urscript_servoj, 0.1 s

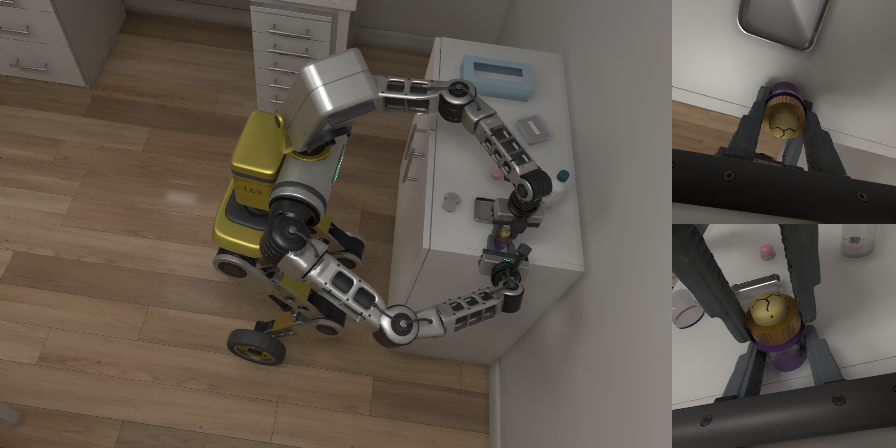R joints 72 21 -79 59 -41 58 -81, 546 37 16, -8 92 -39, 100 8 0, 38. L joints 99 8 -95 59 99 -91 151, 546 39 56, 0 0 -100, 98 20 0, 38. Torso joints 261. Base. Camera 235 -791 1289, -7 51 -86, 97 25 7
servoj([1.2496, 0.3649, -1.3709, 1.0262, -0.7161, 1.0208, -1.4148]) # right
rq_move(167) # right
servoj([1.7205, 0.1482, -1.6650, 1.0214, 1.7339, -1.5830, 2.6357]) # left
rq_move(168) # left
set_torso([0.261])
set_base([0.000, 0.000, 0.0000])

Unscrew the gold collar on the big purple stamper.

servoj([1.2503, 0.3665, -1.3713, 1.0297, -0.7178, 1.0182, -1.4148]) # right
rq_move(254) # right
servoj([1.7192, 0.1403, -1.6634, 1.0087, 1.7331, -1.5935, 2.9105]) # left
rq_move(133) # left
set_base([0.000, 0.000, 0.0003])
